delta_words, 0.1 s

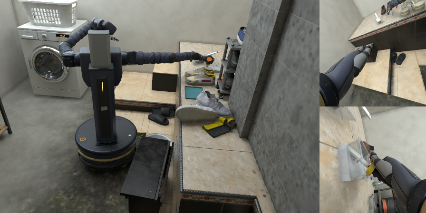R 544 822 2107, 69 66 -30, 66 -40 63, 0, tips 65 96 78, 21 43 89, 5 39 83, -11 38 78, -29 42 69. L -443 708 2188, 18 98 -7, -88 14 -45, 30, tips 55 -104 75, 27 -143 97, 4 -153 102, -18 -145 98, -40 -123 85. Base. Camera 1564, 3 53 85, 100 -6 0

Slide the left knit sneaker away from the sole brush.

R left 1 up 17 near 3t499499502i500499494m500500493r500500494l500499498 L left 1t501500500i500500500m500501501r500500500l500500500 B500500500
